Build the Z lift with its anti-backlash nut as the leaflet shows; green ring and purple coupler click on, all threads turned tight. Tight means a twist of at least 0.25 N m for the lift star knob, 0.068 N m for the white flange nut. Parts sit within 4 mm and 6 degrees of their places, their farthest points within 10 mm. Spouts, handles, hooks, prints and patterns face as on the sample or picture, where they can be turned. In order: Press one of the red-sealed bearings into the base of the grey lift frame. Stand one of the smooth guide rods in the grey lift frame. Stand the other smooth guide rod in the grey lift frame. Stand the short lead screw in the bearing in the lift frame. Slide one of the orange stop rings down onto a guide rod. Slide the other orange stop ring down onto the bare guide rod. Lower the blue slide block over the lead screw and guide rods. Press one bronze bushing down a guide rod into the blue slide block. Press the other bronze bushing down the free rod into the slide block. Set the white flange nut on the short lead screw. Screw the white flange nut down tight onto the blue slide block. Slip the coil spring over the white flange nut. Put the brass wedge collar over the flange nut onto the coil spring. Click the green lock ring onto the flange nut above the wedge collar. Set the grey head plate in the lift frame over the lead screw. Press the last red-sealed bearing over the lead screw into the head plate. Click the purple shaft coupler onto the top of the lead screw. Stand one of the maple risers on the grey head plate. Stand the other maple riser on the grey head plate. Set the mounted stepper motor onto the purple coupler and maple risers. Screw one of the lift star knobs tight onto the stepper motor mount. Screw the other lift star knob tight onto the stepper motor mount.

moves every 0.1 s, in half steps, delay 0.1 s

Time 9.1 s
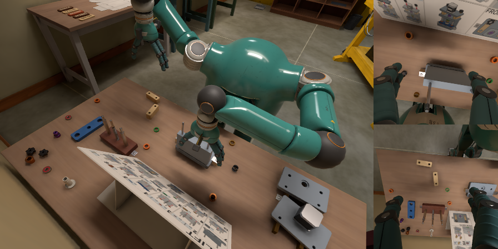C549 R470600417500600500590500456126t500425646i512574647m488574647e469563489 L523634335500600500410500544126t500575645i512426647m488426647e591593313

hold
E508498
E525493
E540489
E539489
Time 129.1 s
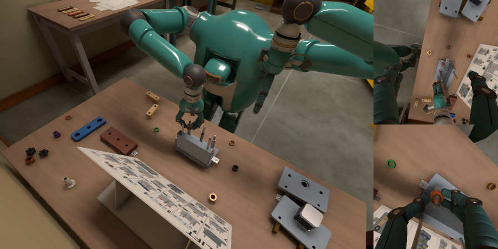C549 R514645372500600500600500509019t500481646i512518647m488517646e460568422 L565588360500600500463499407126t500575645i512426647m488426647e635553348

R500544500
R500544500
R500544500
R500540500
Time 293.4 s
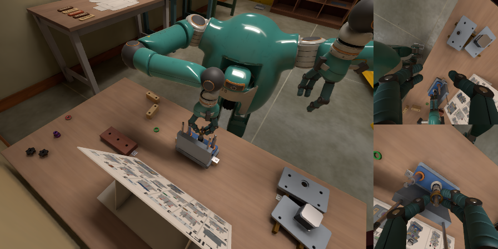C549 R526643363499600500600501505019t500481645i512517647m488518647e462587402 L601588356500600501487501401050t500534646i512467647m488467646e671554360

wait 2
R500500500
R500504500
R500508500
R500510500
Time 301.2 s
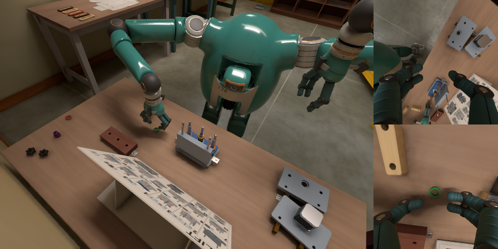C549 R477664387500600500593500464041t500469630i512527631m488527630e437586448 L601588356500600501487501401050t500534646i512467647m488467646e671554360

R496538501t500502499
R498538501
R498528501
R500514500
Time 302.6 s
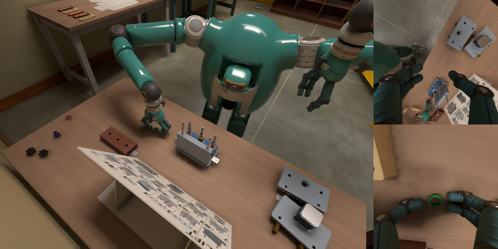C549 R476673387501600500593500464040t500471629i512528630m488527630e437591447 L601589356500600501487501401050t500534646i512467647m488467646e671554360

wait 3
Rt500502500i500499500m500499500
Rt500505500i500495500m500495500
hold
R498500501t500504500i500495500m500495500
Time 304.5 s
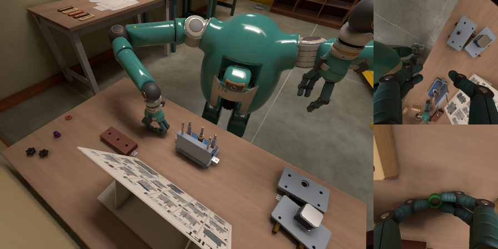C549 R476674387501600500593500464019t500479629i512516630m488515630e437591447 L601589356500600501487501401050t500534646i512467647m488467646e671554360

hold
hold
R500486500
R500470500500498500500
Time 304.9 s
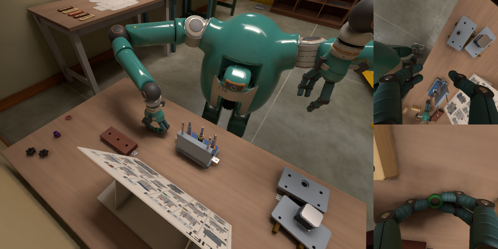C549 R476673387501600500593500464018t500480629i512516630m488515630e437591447 L601589356500600501487501401050t500534646i512467647m488467646e671554360

R502448499498494501500
R508430499500490500500
R517410494501488502500
R527402488500488500500
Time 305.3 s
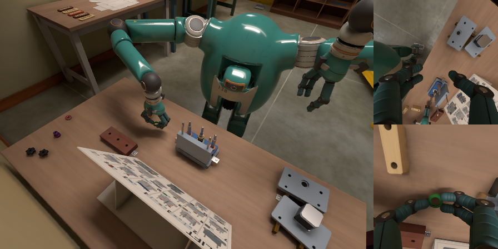C549 R478657386500600500595500470018t500480629i512516630m488515630e437584448 L601588356500600501487501401050t500534646i512467647m488467646e671554360

R540408481500486500500
R550414475500486500500
R564426470502488499500e522478432
R574434464502486499500
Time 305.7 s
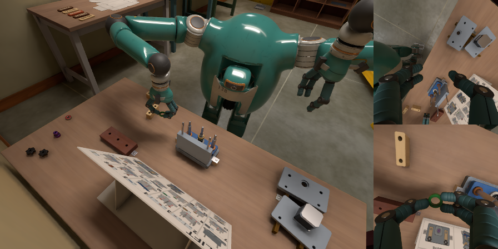C549 R489638381500600500598500480018t500480629i512516630m488515630e440579438 L601588356500600501487501401050t500534646i512467647m488467646e671554360

R584446461500486500500
R587458459500486500500
R588462457500486500500
R588468457500488500500
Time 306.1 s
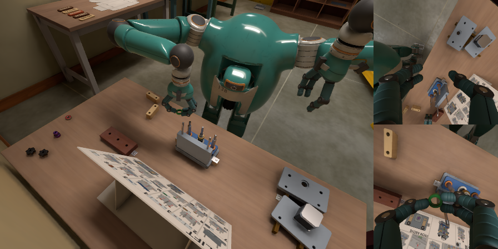C549 R508628372500600500600500490018t500480629i512516630m488515630e449576418 L601589356500600501487501401050t500534646i512467647m488467646e671554360

R590484456500488500500
R583504459500488500500
R556526473500488500500
R529538487498492501500
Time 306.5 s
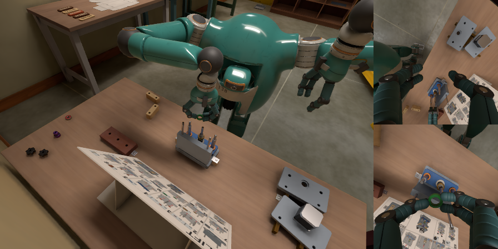C549 R525628364499600501600501500018t500480629i512516630m488515630e462577403 L602589356500600501487501401050t500534646i512467647m488467646e671554360

R509530497
R502510499499498498500
hold
hold
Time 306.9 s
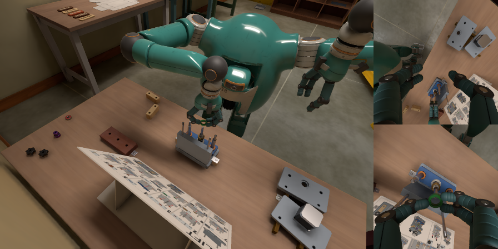C549 R526632363500600500600500502018t500480629i512516630m488515630e463579402 L601588356500600501487501401050t500534646i512467647m488467646e671554360

hold
R499520496
R498542494
R499552496
R499552498
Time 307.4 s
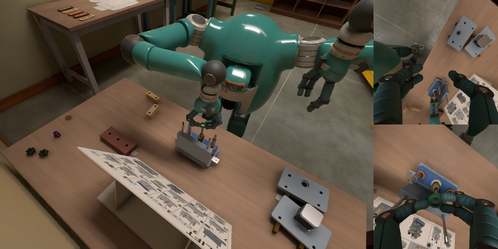C549 R526638363500600500600500501018t500480629i512516630m488515630e462583402 L601589356500600501487501401050t500534646i512467647m488467646e671554360

R500550500
R501542502
R501524502
hold
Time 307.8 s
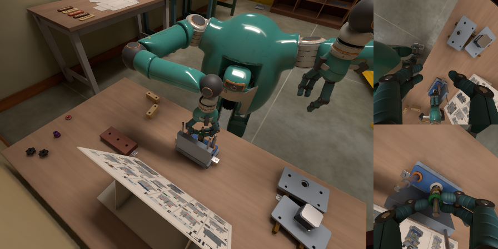C549 R526648363500600500600500502018t500480629i512516630m488515630e462588402 L601588356500600501487501401050t500534646i512467647m488467646e671554360

R500500500
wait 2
R500504500
R500508500
R500508500
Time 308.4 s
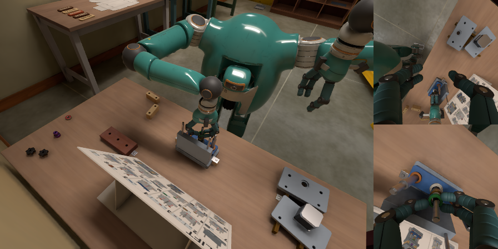C549 R526648363500600500600500502018t500480629i512516630m488515630e462588402 L601588356500600501487501401050t500534646i512467647m488467646e671554360

R500508500
R500510500
R499510498
R499508498
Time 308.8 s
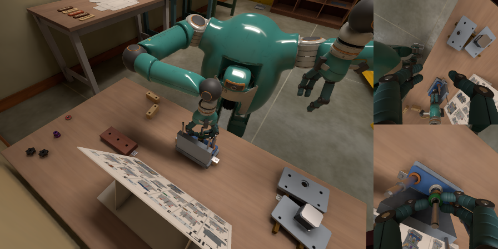C549 R526650363500600500600500502018t500480629i512516630m488514630e462590402 L601589356500600501487501401050t500534646i512467647m488467646e671554360

R500510500
R500500500
hold
hold
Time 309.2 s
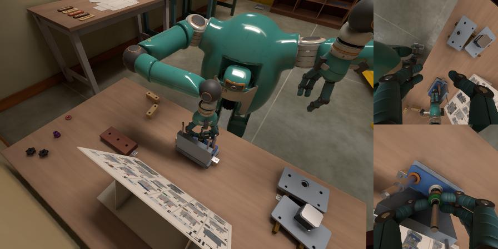C549 R526650363500600500600500502018t500480629i512516630m488514630e462590402 L601589356500600501487501401050t500534646i512467647m488467646e671554360

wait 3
Rt500502499
Rt500501500i500499500m500499500
Rt500499500i500501500m500501500
Rt500498500i500503500m500503500
Rt500496500i500504500m500504500
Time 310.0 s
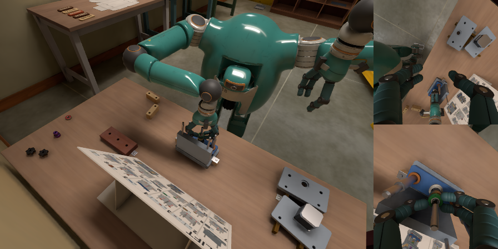C549 R526650363500600500600500502021t500479629i512517630m488516630e462590402 L601588356500600501487501401050t500534646i512467647m488467646e671554360

Rm500504500
Rt500498500i500503500m500504500
Rt500501500m500504500
Rt500501500i500502500
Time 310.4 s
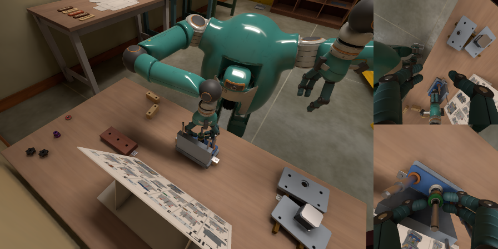C549 R526650363500600500600500502027t500476629i512521630m488520630e462590402 L601588356500600501487501401050t500534646i512467647m488467646e671554360

hold
R500498500
R500490500
R498484501
R496482501
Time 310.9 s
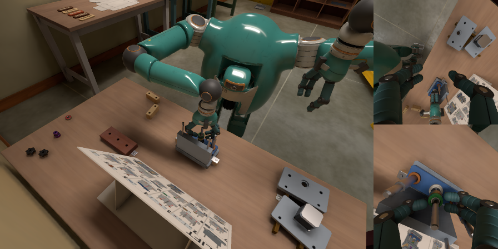C549 R526649363500600500600500502028t500477629i512522630m488522630e462589402 L601588356500600501487501401050t500534646i512467647m488467646e671554360

R495484504
R496490501
hold
R500500500
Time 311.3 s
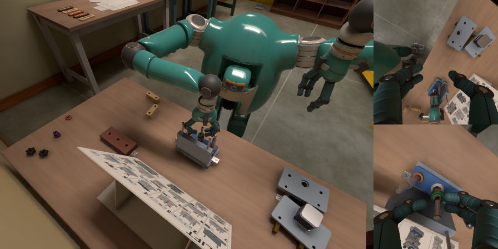C549 R525646363500600500600500502028t500477629i512522630m488522630e462588403 L601588356500600501487501401050t500534646i512467647m488467646e671554360

Rt500506500i500495500m500495500
hold
Ri500495500
Rt500503500i500495500m500495500
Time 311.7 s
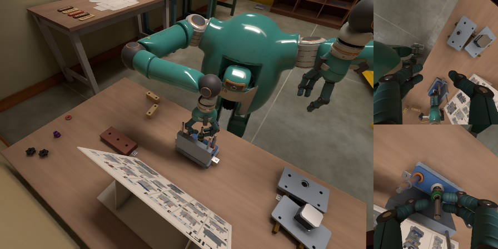C549 R525646363500600500600500502018t500482629i512518630m488518630e462588403 L601588356500600501487501401050t500534646i512467647m488467646e671554360

Ri500495500m500495500
Rt500502500i500497500
Rt500499500i500499500m500500501
Rt500503499i500497499m500498499
Rt500502500i500499500m500499500
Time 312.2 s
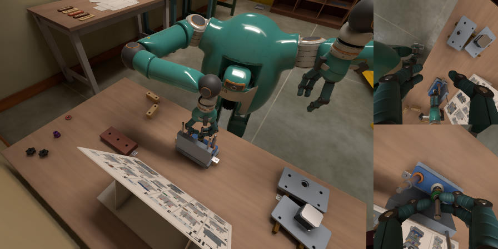C549 R525646363500600500600500502013t500484629i512513630m488514631e462588403 L601588356500600501487501401050t500534646i512467647m488467646e671554360

Rt500504499i500497499m500496499
Rt500500501i500500501m500500501
Rt500500501i500501501
hold
R500502500i500501500m500501500
R500508500
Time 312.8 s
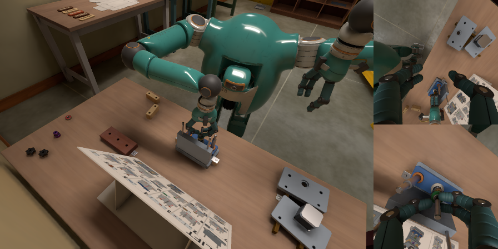C549 R525646363500600500600500502009t500486630i512513631m488512631e462588403 L601588356500600501487501401050t500534646i512467647m488467646e671554360

R500516500
R500518500
R500518500
R500524500
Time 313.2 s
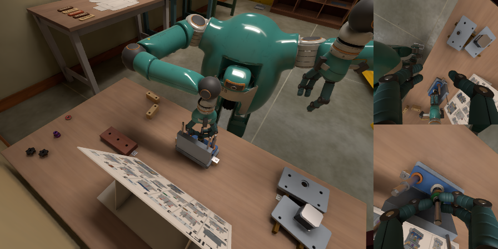C549 R526649363500600499600500502009t500486629i512513630m488513630e462589403 L601588356500600500487500401050t500534646i512467647m488467646e671554360

R498530501
R496532500i500501502
R494534500t500500501i500500502m500500501
R492536503t500503500i500498501m500498500
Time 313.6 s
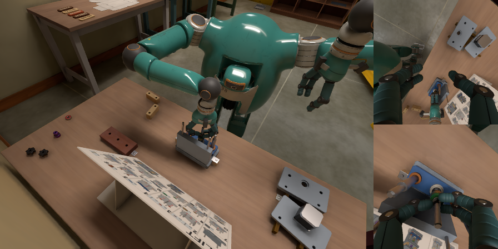C549 R526649363501600499600499502009t500486627i512512627m488512628e462590403 L602589357500600501487501401050t500534646i512467647m488467646e671554360

R491536503t500507498i500495500m500495499
R489536504t500510497i500493499m500493499
hold
R492532503t500505500i500497502m500498502
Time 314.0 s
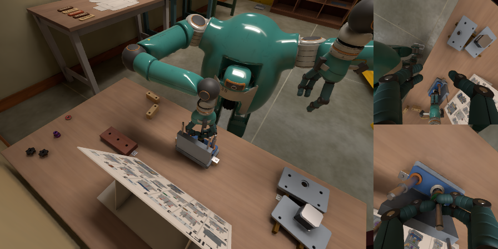C549 R525650363501600499600499502000t500491623i512509624m488507624e461590403 L602589356500600501487501401050t500534646i512467647m488467646e671554360

Rt500503502i500498504m500500503
Rt500502503i500499505m500502504
R495534504t500500503i500500505m500503504
Rt500499504i500501506m500503505
Rt500498504i500502506m500504505
Rt500497505m500505506
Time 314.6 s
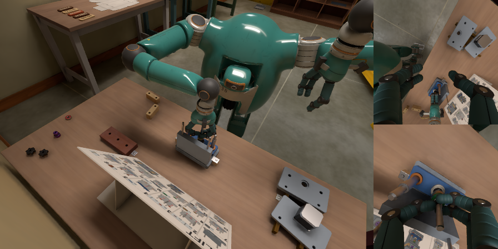C549 R525650363501600498600499502000t500491623i512508624m488505624e461590403 L602589356500600501487501401050t500534646i512467647m488467646e671554360

Ri500503506
R499502496500500500500t500496505m500506506
R501504497503502501500i500504506
R502506499i500503504
R501502502t500496503i500504504m500506503
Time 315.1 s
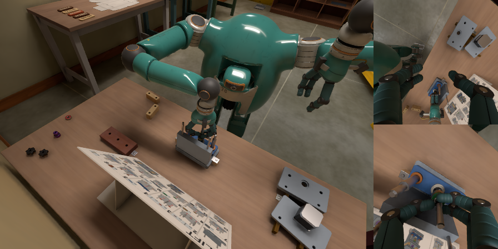C549 R525649363500600499600500501002t500489626i512509627m488507628e461590403 L601588356500600501487501401050t500534646i512467647m488467646e671554360

R501496502t500495503i500505504m500507503
Rt500495503i500505503m500507503
Rt500496501i500504501m500505501
Ri500504501
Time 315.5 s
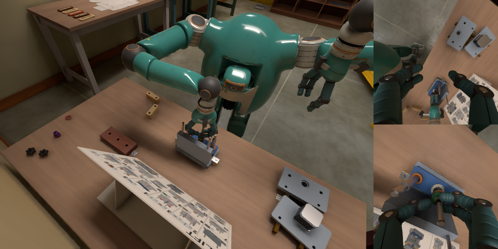C549 R525648363500600499600500501012t500485629i512513630m488514630e461589403 L601588356500600500487500401050t500534646i512467647m488467646e671554360

Rt500499500
Ri500503501
hold
R500504500
R502506499
hold
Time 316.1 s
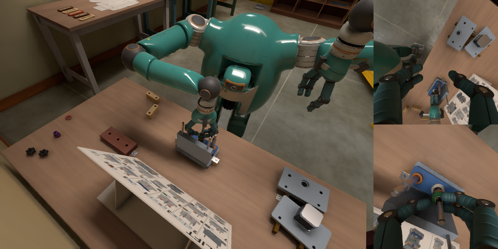C549 R526649363500600499600500501016t500483630i512516630m488516630e462589403 L601588356500600500487500401050t500534646i512467647m488467646e671554360

R500504500i500501502
Rm500500501
hold
Lt500503501i500498500m500497501
Ri500502502 Lt500514503i500487502m500487503
Lt500526503i500477502m500477503
Lt500532500i500466500m500467500
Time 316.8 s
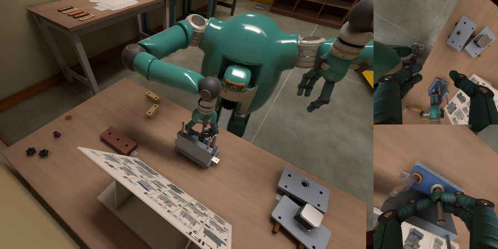C549 R526649363500600499600500501015t500483630i512515630m488515631e462589403 L601588356500600500487500401058t500538647i512463648m488463648e671554360

Ri500502503 Lt500527497i500475498
Li500482497m500481497
Lt500509498m500491498
Li500495499
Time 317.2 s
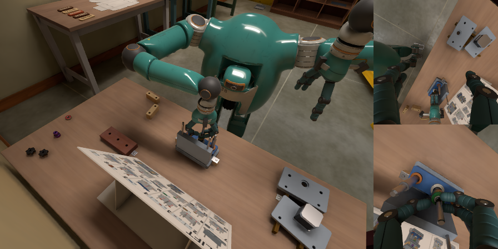C549 R526648363500600499600500501015t500483630i512515630m488515631e462589403 L601588356500600500487501401124t500572646i512431648m488430648e671554360

Lt500500499i500500499m500500499
R498490501i500503503 L504514492500502500500t500490500i500508500m500509500
R498466501i500504503m500501500 L509532479500506500500t500494501i500502501m500502500
R500438500501496502500t500491500i500510500m500509500 L518552468500512500500t500489503i500508502m500508502
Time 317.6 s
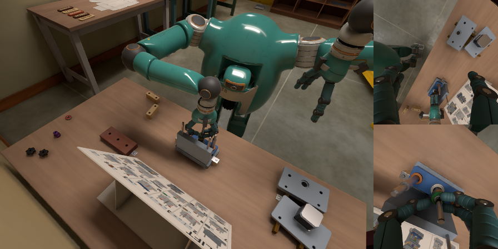C549 R525648363500600500600500501016t500483630i512516632m488515631e462589403 L602590356500600500486500401125t500572646i512430647m488429647e672555360

R499416503501492502500t500483501i500516499m500517501 L525570457500514500500t500498499i500504499m500503499
R488410515500480500500t500484502 L527582452500516500500i500503499m500503499
R471414532500466500500t500490501 L526584450500518500500t500501498i500501499m500501499
R458420543502458499500i500503500 L526584448498518501500t500499500i500502500m500501500
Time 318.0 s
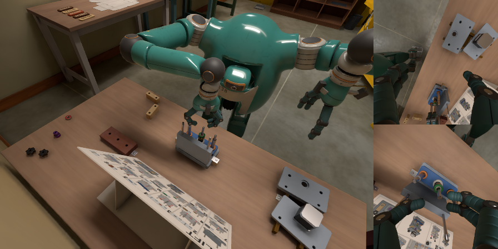C549 R524628365500600499599500512046t500468631i512531632m488530632e459577406 L607606345500600501474501403113t500566646i512435647m488435647e678563362

R453428551502456499500t500499500m500502500 L526584450498518501500t500488503i500511502m500510502
R450432555503454501500e460448564 L528586449498516501500t500496501i500503501m500503501
R450432555503454501500e464444569 L528584449498516501500t500489501i500508501m500508501
R450432555502456499500 L528584449498518501500t500505498i500495498m500496498
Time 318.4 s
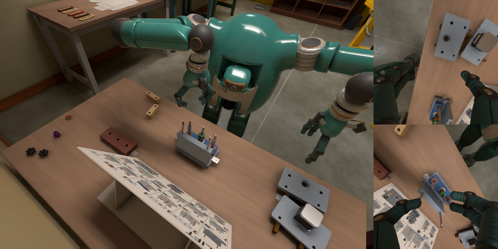C549 R514614375500600499591500541050t500466631i512533632m488533632e453570415 L612623335500600501463501407100t500559647i512442648m488441648e681568363

R449434553502456499500e471462572 L526584450500518500500t500506498e500524496
R449434553501456502500e476458575 L526582450500518500500i500494499
R451432552501456502500e482462573 L526580450497516499500
R459444545502462499500e487474562 L523574458497514499500m500499500
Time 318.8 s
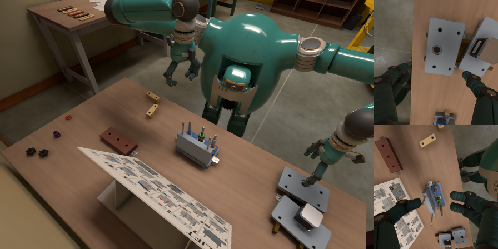C549 R503598387500600499572501569050t500466631i512533632m488533632e446560432 L618641324500600501451501413108t500563646i512438647m488438647e682574362

R468454533502472499500e493478550 L515552467498512501500
R480474520503482501500e496486529 L510534481
R492492507e498498507 L504514494
Re498502501
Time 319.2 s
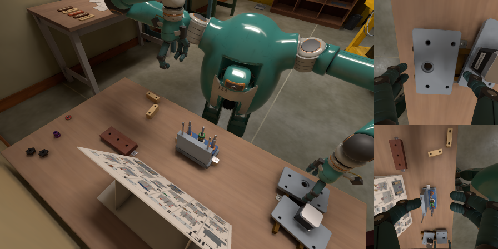C549 R495588395500600500555500584050t500466631i512533632m488533632e444556443 L622654317500600501444501417110t500564645i512437647m488437646e680580360

R500500500500500500500
hold
L500502500
L500514500
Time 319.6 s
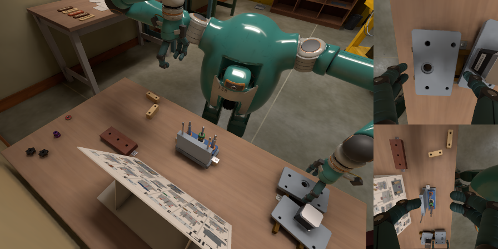C549 R495588395500600500554500584050t500466631i512533632m488533632e444555443 L622653317500600500444500417110t500564645i512437647m488437646e681580360

L500536504
L500544504
L501540502
L500526500
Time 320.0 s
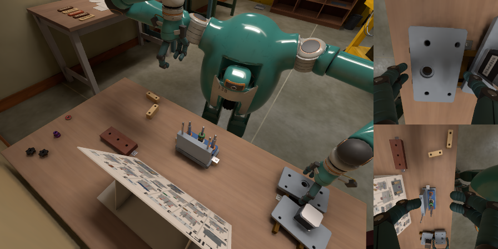C549 R495588395500600500554500584050t500466631i512533632m488533632e444555443 L622660317500600500444500417110t500564645i512437647m488437646e680583359

hold
hold
Lt500499500m500501500
Lt500494500i500505500m500505500
hold
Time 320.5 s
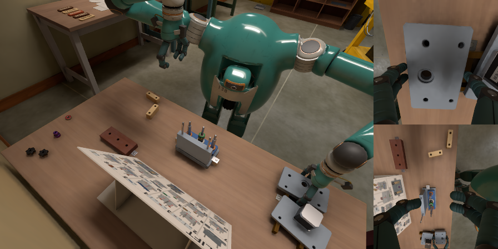C549 R495588395500600500554500584050t500466631i512533632m488533632e444555443 L622663317500600500444500417107t500562645i512438647m488438646e680584359

L499500498t500496500m500505500
Li500505500m500506500
Lt500499500i500505500m500506500
Lt500503500i500505500m500501500
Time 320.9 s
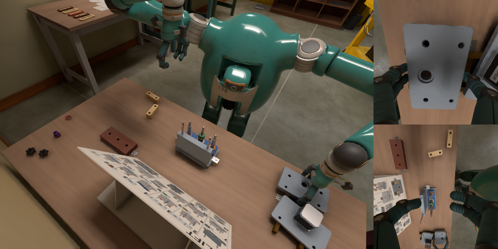C549 R495588395500600500554500584050t500466631i512533632m488533632e444555443 L622663317500600500444500417099t500559645i512443647m488444646e680584359

Lt500494501i500504501m500506501
Lt500479501i500513501m500515501
Lt500465499i500523500m500526500
Lt500463497i500526499m500528499
